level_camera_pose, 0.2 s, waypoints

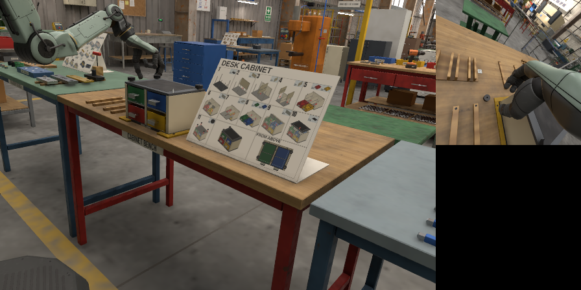R -279 219 1409, 6 100 -1, 98 -5 19, 44, tips 19 24 149, 30 88 150, 8 88 150, -13 48 80. Base. Camera 1233, 2 34 94, 100 -6 0
R430555602506600499598495519044t500500500i500500500m500500500r500500500 B500500500

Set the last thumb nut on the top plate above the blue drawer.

R435565607505600501596495527044m501501500
